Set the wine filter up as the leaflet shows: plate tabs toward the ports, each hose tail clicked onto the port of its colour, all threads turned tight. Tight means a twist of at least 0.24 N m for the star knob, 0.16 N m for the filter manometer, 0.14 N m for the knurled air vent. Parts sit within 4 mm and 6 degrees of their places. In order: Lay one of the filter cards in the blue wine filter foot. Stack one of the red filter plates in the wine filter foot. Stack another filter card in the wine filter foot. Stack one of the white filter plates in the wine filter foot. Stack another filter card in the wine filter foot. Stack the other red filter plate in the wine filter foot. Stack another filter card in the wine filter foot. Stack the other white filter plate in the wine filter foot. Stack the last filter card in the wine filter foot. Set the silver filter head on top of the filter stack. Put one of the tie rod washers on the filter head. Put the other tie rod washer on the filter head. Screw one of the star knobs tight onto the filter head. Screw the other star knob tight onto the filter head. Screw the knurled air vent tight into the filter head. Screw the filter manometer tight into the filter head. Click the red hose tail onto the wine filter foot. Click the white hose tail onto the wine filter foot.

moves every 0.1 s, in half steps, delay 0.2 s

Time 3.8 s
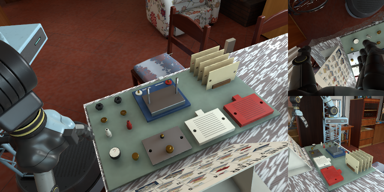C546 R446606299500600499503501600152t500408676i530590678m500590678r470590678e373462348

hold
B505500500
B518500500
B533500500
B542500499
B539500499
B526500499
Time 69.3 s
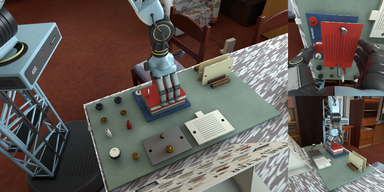C546 R506646401500600500538500407130t500421676i530575678m500575678r470575679e448478394

Rt500499500i500501500m500501500r500501500
hold
Ri500501500m500501500r500501500
R500496500500498500500t500499500i500501500m500501500r500501500
R499476498500500500500t500498500i500503500m500503500r500503500
R499454498500502500500t500494500i500507500m500507500r500507500
R500438500t500494500i500507500m500507500r500508500
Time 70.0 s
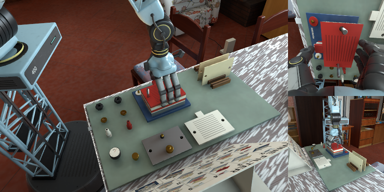C546 R506646401500600500539500408134t500419676i530577678m500576678r470577679e448478394

R500438500t500496500m500505500r500505499
R500448500r500501499
R500464500500500500500
R500480500
hold
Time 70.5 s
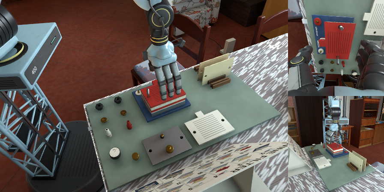C546 R505633401501600500538500407148t500413676i530584678m500585678r470584679e439470394

hold
hold
R527500514t500504500i500496500m500496500r500497500
R553500525t500508500i500493500m500493500r500493500
R575500534t500511500i500490500m500490500r500490500
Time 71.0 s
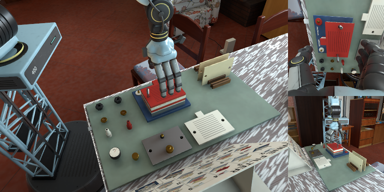C546 R505630401501600500538500407149t500413676i530584678m500585678r470584678e437469394

R578500535t500510500i500490500m500490500r500489500
R580498536t500508500i500489500m500489500r500489500
R580500536t500506500i500489500m500489500r500489500
R582500535t500506500i500489500m500489500r500489500e542538513
R582498535t500506500i500489500m500489500r500489500e541540511
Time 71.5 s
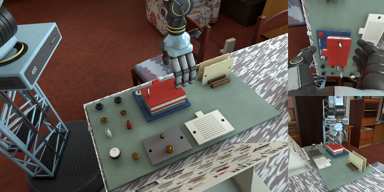C546 R522630409500600500538500407123t500425676i530571678m500571678r470571678e446476398

R582498535t500507499i500489500m500489500r500489500
R581500538t500508499i500488500m500488500r500488500
R581500538t500509500i500488500m500488500r500488500
R580498536t500510500i500488500m500488500r500488500
R580498536t500510500i500488500m500488500r500488500
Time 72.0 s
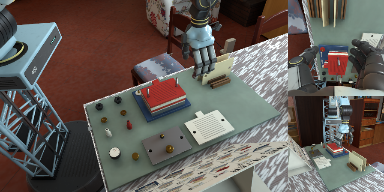C546 R543630418500600500538500407097t500434676i530554678m500555678r470554678e457486402

R580498536t500511500i500488500m500488500r500488500
R581500538t500510500i500488500m500488500r500488500
R580500536t500510500i500488500m500488500r500488500
R580500536t500511500i500488500m500488500r500488500
R577500533t500512500i500488500m500488500r500488500e538570519
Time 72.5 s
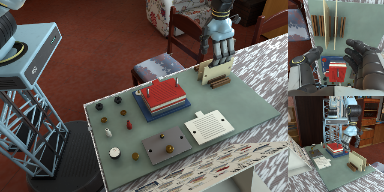C546 R564629427500600500538500407066t500448676i530537678m500537678r470536678e467500408

R562500527t500512500i500488500m500488500r500488500
R544500521t500512500i500495500m500495500r500494500
R521498512t500512500i500495500m500495500r500495500
Rt500513500i500497500m500497500
R501500497t500513500
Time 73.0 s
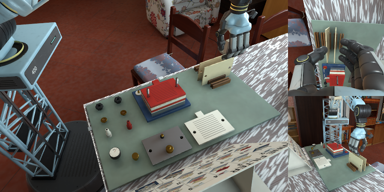C546 R581629435500600500538500407034t500463676i530520678m500520678r470520678e476516414

Rt500503499i500498499m500498499r500498499
Rt500511496i500493498m500493498r500493498
R500512500t500503500i500499500m500499500r500499500
R499532498497500499500t500504501i500501501
R499550498t500498501i500502501m500502501
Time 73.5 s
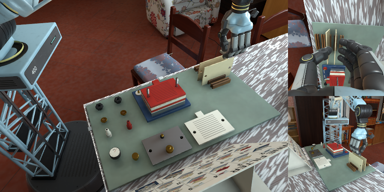C546 R582629435501600500538500407017t500476675i530516678m500516678r470516678e477517414

R500552500t500508497i500496499m500496499r500497499
R499544498t500501500i500501500m500501500r500501500
R500536500
R498526501
R498514501
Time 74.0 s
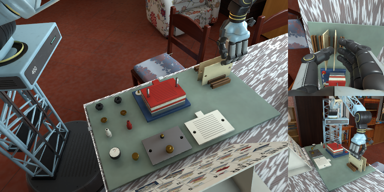C546 R582639435501600499538499407008t500483674i530514678m500514677r470514678e479522415

Rr500501500
hold
hold
hold
hold
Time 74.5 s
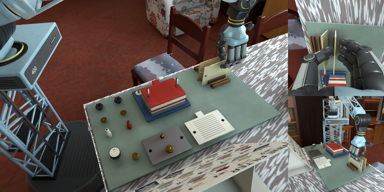C546 R582643435501600499538499407013t500481676i530517678m500517678r470517678e479524415

Rt500501500i500498500m500499500r500499500
Rt500504500i500495500m500495500r500495500
R500500500500498500500
Rt500504500i500495500m500495500r500495500
Rt500504500i500495500m500495500r500495500
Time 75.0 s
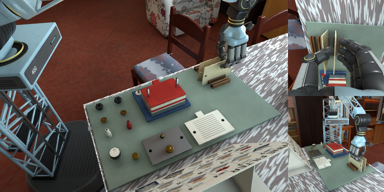C546 R582643435501600499538499407009t500483676i530514678m500515678r470515678e479524415

R500496500t500504500i500495500m500495500r500495500
R500474500t500499500i500499500m500499500r500499500
R500448500500502500500t500506497i500497498m500498498r500498498
R499420498t500514494i500494497m500494497r500495497
R497402499499500498500t500519491i500491496m500491496r500492496
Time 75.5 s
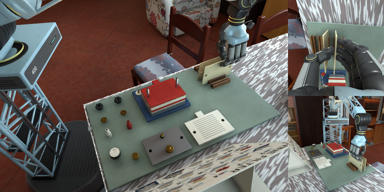C546 R582640435501600499539499408002t500485676i530510679m500510678r470510678e479523415

R497388499491498495500t500517492e468436507
R489388501481498489500t500517492i500491496r500491496
R467428496472498485500m500491496
R441476489469496482500t500516492
R427506483466496481500
